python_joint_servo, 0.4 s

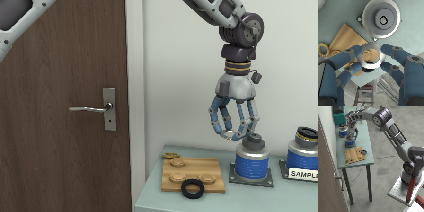R joints 9 41 84 2 54 77, 862 -89 145, 2 3 -100, 5 -100 -3, 33, tips 19 -24 146, 18 26 147, -18 26 147, -18 -26 147. Torso joints 509. Base. Camera 252 -601 471, 56 76 -32, 80 -60 0
arm.servo_j([0.151, 0.718, 1.473, 0.040, 0.938, 1.345])
arm.gripper.move(0.033)
arm.move_thumb(0.019, -0.024, 0.146)
arm.move_index(0.018, 0.026, 0.147)
arm.move_middle(-0.018, 0.026, 0.147)
arm.move_ring(-0.018, -0.026, 0.147)
torso.move(0.509)
base.move(0.000, 0.000, 0.000)

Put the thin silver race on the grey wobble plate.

arm.servo_j([0.191, 0.958, 0.969, 0.091, 1.322, 1.430])
arm.gripper.move(0.018)
arm.move_thumb(0.019, -0.011, 0.142)
arm.move_index(0.018, 0.005, 0.140)
arm.move_middle(-0.018, 0.005, 0.140)
arm.move_ring(-0.018, -0.005, 0.140)
